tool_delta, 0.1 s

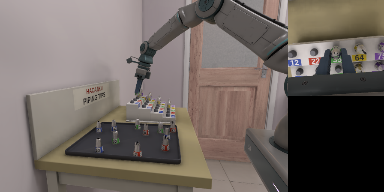R -36 107 859, -26 96 4, 18 1 98, 20. Camera 233, 0 16 99, 100 1 0

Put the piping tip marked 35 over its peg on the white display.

R499500504500500500495
